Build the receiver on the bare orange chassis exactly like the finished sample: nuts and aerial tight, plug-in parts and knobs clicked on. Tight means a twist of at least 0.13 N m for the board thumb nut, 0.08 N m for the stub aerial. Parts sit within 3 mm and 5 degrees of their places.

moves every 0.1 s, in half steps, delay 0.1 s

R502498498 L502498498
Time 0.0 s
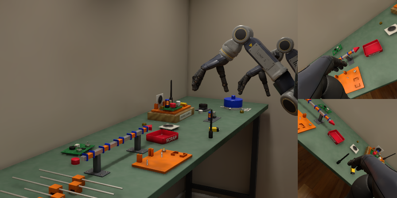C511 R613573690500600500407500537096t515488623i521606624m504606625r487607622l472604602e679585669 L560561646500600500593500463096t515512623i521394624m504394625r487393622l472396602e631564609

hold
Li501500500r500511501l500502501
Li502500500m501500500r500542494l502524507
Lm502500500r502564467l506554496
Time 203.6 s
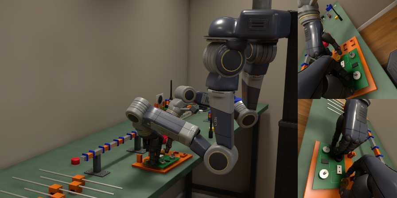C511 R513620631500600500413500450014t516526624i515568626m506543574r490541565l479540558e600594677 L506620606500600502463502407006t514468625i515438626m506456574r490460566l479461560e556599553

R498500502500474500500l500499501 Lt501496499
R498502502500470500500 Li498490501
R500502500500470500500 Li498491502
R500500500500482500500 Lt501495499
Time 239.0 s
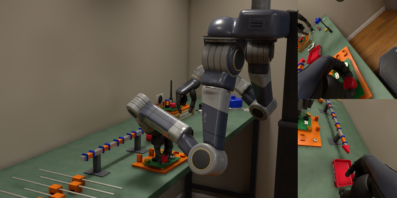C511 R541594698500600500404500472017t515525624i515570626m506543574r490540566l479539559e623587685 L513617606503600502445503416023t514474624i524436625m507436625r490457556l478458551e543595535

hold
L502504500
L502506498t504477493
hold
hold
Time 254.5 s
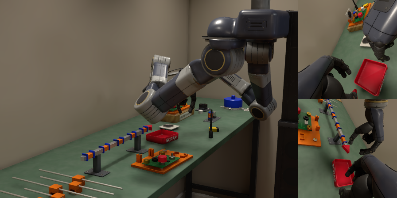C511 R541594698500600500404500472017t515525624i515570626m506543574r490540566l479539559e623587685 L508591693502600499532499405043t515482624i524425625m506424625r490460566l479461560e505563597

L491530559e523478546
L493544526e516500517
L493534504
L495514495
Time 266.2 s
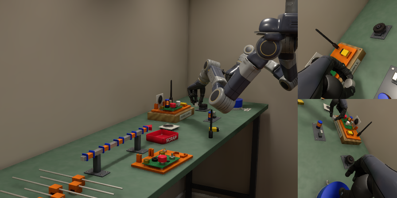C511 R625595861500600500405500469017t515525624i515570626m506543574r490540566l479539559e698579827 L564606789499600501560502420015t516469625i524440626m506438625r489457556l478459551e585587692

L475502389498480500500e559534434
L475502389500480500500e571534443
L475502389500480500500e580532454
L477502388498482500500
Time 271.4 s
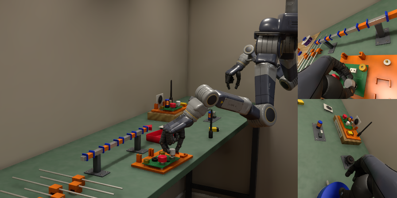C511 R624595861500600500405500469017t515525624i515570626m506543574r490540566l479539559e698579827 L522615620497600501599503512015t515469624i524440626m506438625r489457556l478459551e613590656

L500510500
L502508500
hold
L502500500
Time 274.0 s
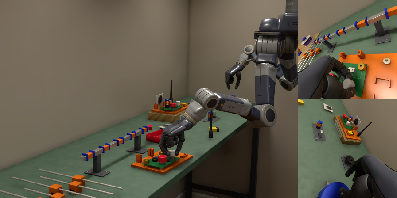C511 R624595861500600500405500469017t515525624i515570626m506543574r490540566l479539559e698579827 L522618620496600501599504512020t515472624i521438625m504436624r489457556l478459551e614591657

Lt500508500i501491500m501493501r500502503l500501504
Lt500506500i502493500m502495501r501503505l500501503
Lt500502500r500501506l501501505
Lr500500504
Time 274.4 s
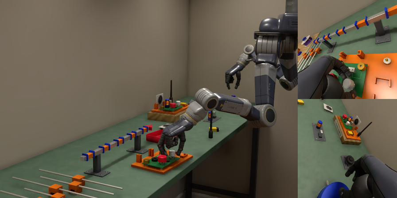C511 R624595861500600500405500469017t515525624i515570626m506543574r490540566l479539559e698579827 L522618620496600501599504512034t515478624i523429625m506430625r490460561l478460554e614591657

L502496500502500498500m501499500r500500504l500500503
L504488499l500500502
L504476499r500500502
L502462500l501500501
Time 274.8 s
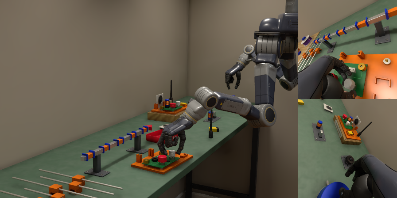C511 R624595861500600500405500469017t515525624i515570626m506543574r490540566l479539559e698579827 L522615620497600501599503512034t515478624i523429625m506429625r490460565l478460558e613590656

L502462500r500500501l501500501
L502480500
hold
Ll500501501
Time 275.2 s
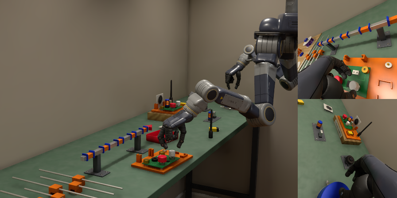C511 R624595861500600500405500469017t515525624i515570626m506543574r490540566l479539559e698579827 L522610620497600501599503512034t515478624i523429625m507429625r490460566l479461559e612589654

hold
L502498500t500496500i500505500m500505500
hold
Li500505500m500505500
Lt499497501i500505500m500505500
Li500505500m500505500
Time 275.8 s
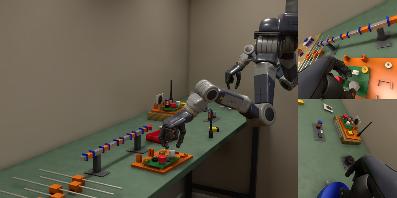C511 R624595861500600500405500469017t515525624i515570626m506543574r490540566l479539559e698579827 L522610620497600501599503512025t516474624i523434625m507434625r490460566l478461560e612589654

Lt500497500i500505500m500505500
Lt500494500i500505500m500505500
Li500505500m500505500
Lt500495500i500505500m500505500
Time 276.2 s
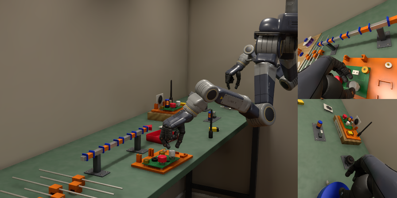C511 R624595861500600500405500469017t515525624i515570626m506543574r490540566l479539559e698579827 L522610620497600501599503512015t515470625i523440626m507440625r490460566l478461560e612589654

Lt500495500i500506500m500505500
Lt500495500i500506500m500505500
Lt500495500i500506500m500505500
Lt500495500m500504500
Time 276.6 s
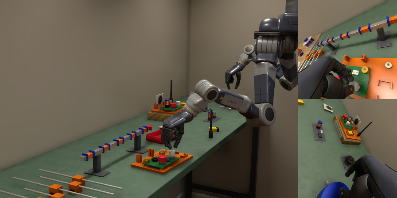C511 R624595861500600500405500469017t515525624i515570626m506543574r490540566l479539559e698579827 L522610620497600501599503512003t515464625i524447626m507446626r490460566l478461560e612589654

Lt500494500
L502500500500500498500t500497499
L501500496499500494500t501491497i499505498m499505498r500500499l501500499
L501500496496500493500t502483493i498508496m499509495r500500497l501499498
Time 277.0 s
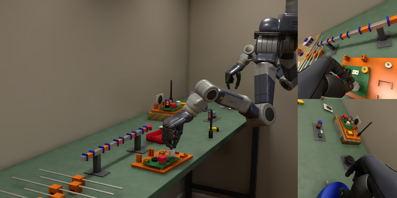C511 R624595861500600500405500469017t515525624i515570626m506543574r490540566l479539559e698579827 L522610620498600501599502512000t515460625i524449626m507449626r490460566l478461560e611589654

Lt503472486i496514493m498514492l501500497
Lt502481492i497509496m499508495r500500497l501500497
Lt501491497i498504498m499504498r500500497l501500497
Lt500500499i499500500m499500500r500500497
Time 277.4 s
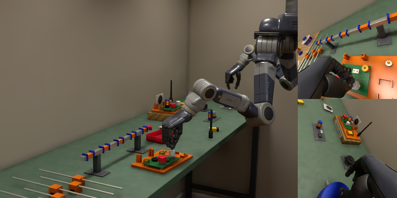C511 R624595861500600500405500469017t515525624i515570626m506543574r490540566l479539559e698579827 L522610620501600500599499512000t516456623i524450625m506451624r490460563l479461556e611588653

L502502500t500500499m500499500r500500497l500500498
L502508500r500499498l500499498
L502512500l500499499
L502512498l500499500
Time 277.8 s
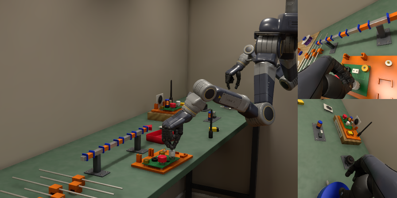C511 R624595861500600500405500469017t515525624i515570626m506543574r490540566l479539559e698579827 L522612620501600500599499512000t515458623i524449625m506450625r490460560l479460554e611589654

L502512498r500499500
L502516500r500499501l500500501
L502520500502500498500m500501500
L504526499t501493498i499503499m500503499
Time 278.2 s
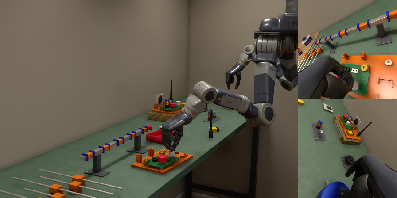C511 R625595862500600500405500469017t515525624i515570626m506543574r490540566l479539559e698579827 L522613620500600499599500512000t515458623i524450625m506450624r490459560l479460554e611589654

L504528499t503479491i497510496m499509495
L504530499t505467482i495516492m498515491r499500499l500500499
Lt505465481i495517491m499516490r499500497l500499498
L506530499
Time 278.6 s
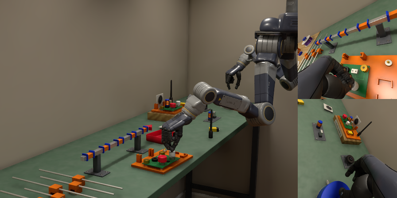C511 R625595862500600500405500469017t515525624i515570626m506543574r490540566l479539559e698579827 L522613620499600499599501512000t515455622i523453624m505453623r490458560l478460554e611589654

Li495515492r500499497l500499498
Ll500499498
hold
L499496496502500498500t505473484i496513493m499512492
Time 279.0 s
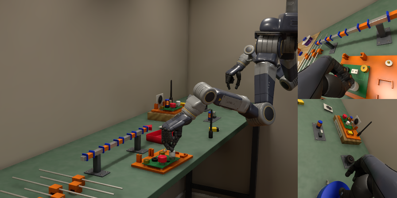C511 R625595862500600500405500469017t515525624i515570626m506543574r490540566l479539559e698579827 L522613620499600499599501512000t515453622i523453624m505453624r490458557l478458551e611589654

L504482499501500496500t503492495i500498499m500497498r500501502l501502502
L509462514t500518502i502481502m500480502r500502507l501502506
L520442543t499530502i501476501m500478502r500501505l501502507
L527440568500502500500i501480501m500476503r500501503
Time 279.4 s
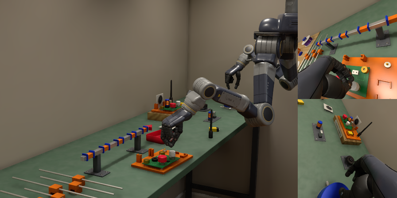C511 R624594861500600500405500469017t515525624i515570626m506543574r490540566l479539559e698579827 L523606624501600500599499512013t515465623i525437626m506438625r490459562l479460556e611589654

L534462587500506500500i499487500r500500502l500501504
L536484597502512500500i499495499m500493500r500500502l500500502
L536496599502516498500t501501500i499498499m501499499r500500502l500500501e527520539
L536500597502518498500r500500502
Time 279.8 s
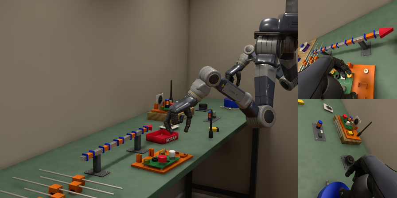C511 R625595861500600500405500469017t515525624i515570626m506543574r490540566l479539559e698579827 L531600644501600500600499505043t514482624i524425625m506424626r490459564l478461559e616594663

L536498597502520500500t501499501r500500502
L536498599502520500500
L536498599502518500500r500500501
L536500599502518500500
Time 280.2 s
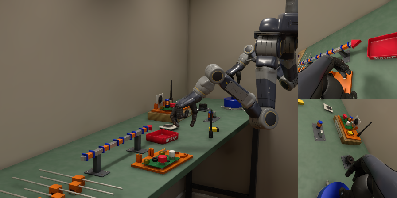C511 R625595861500600500405500469017t515525624i515570626m506543574r490540566l479539559e698579827 L539600666501600500600499490042t515481625i524424625m507425625r490459566l478461559e621597674

L536500597502520500500
L536498597500520500500
L536498597500520500500
L536498597502518498500
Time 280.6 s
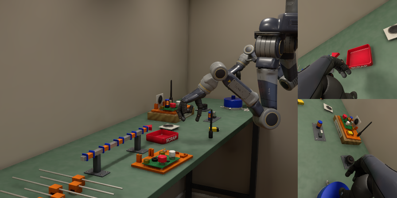C511 R625595861500600500405500469017t515525624i515570626m506543574r490540566l479539559e698579827 L547600688501600500597499475042t515481625i524424625m507425625r490460566l478461559e628599685

L535498595502518498500
L535500595502520500500
L536500597502520500500
L536498597502518500500
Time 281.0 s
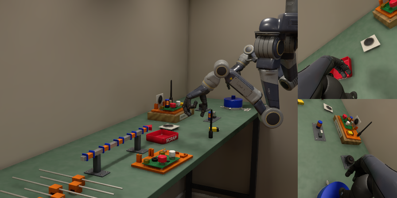C511 R625595861500600500405500469017t515525624i515570626m506543574r490540566l479539559e698579827 L555599710502600500592499462042t515481625i524424625m507425625r490460566l478461559e634599690

L535498595502518500500
L536498597502518500500
L534498597500520500500
L533498595500520500500e443502455
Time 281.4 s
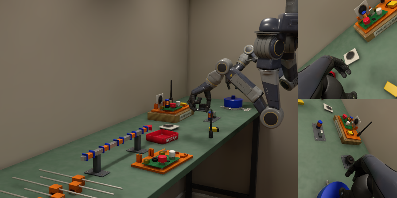C511 R625595861500600500405500469017t515525624i515570626m506543574r490540566l479539559e698579827 L563599732502600500586498449042t515481625i524424625m507425625r490460566l478461559e631599686

L535498595502518500500e411496448
L535498595502518500500e384488456
L536498597502520500500e378480484
L534498597504518499500e390474514
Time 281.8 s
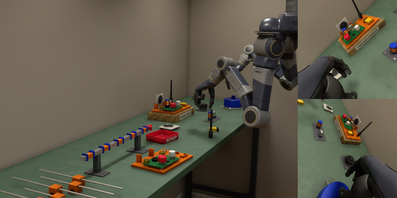C511 R625595861500600500405500469017t515525624i515570626m506543574r490540566l479539559e698579827 L571599753501600500577499437042t515481625i524424625m507425625r490460566l478461559e608596679

L534496597504518499500
L536496597502518500500
L536498597502516500500
L535508593502512500500
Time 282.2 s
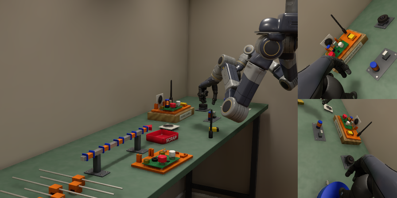C511 R625595861500600500405500469017t515525624i515570626m506543574r490540566l479539559e698579827 L578599775502600500569499427042t515481625i524424625m507425625r490460566l478461559e590590690

L534522587
L525536568e489488543
L514546536e505500511
L504540509
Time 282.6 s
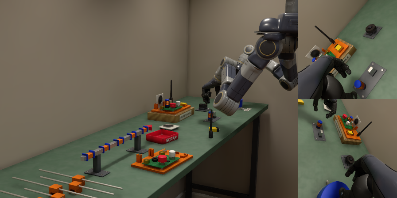C511 R625595862500600500405500469017t515525624i515570626m506543574r490540566l479539559e698579827 L584606791502600500567499426042t515481625i524424625m507425625r490460566l478461559e587587700

L502520498
hold
hold
hold
